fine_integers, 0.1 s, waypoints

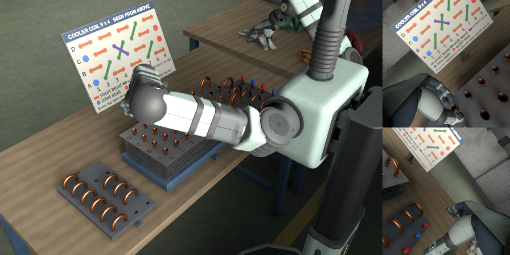R 466 -378 1116, 0 1 -100, 100 1 0, 81, tips 13 -10 103, 18 89 104, 3 90 105, -11 90 102. L 546 222 1053, -4 -19 -98, -100 2 4, 19, tips 12 -3 105, 17 -35 97, 4 -35 94, -8 -27 57. Base. Camera -271 883 1838, 51 -59 -63, -75 -66 0
46584,-37761,111622,-22099,-22289,-96,8060,1252,-1037,10328,1775,8899,10427,331,8963,10528,-1054,8990,10218,54635,22158,105336,20828,-21160,1609,1909,1237,-298,10461,1669,-3480,9722,420,-3454,9396,-773,-2730,5665,0,0,0

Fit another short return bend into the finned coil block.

46580,-37852,111627,-22216,-22193,-9,8060,1251,-1032,10330,1776,8897,10428,329,8961,10529,-1056,8988,10219,54541,31377,101336,20378,-21077,1164,1928,1244,-302,10456,1668,-3485,9764,420,-3453,9401,-771,-2738,5666,40,-23,-6
